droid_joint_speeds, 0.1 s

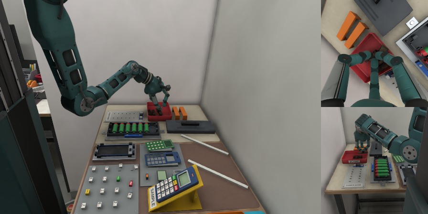R joints -46 1 108 -35 -60 -141, 433 243 66, 33 6 -94, -92 -17 -34, 10, tips 0 -18 152, 10 6 155, -9 5 155. Torso joints 742. Base. Camera 280 -575 496, 17 87 -46, 99 -16 5

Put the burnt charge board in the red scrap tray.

[-0.07, 0.49, -0.67, 0.25, 0.32, -0.23, 1.00, 0.000, 0.000, 0.000, 0.000, 0.000, 0.000, 0.000, 0.000, 0.000, 0.000, 0.000, 0.000, 0.00]
